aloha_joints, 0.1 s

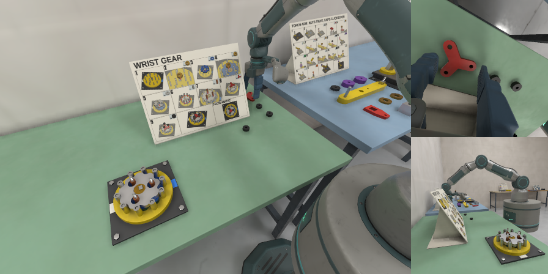R joints 26 58 71 -2 58 -107, 612 -298 34, -13 2 -99, -98 14 13, 76. Torso joints 230. Camera 175 368 499, 57 -45 -69, -65 -76 -4
[0.460, 1.010, 1.242, -0.042, 1.013, -1.863, 0.84, 0.230]

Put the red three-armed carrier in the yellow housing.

[0.458, 1.006, 1.248, -0.043, 1.001, -1.861, 0.84, 0.230]
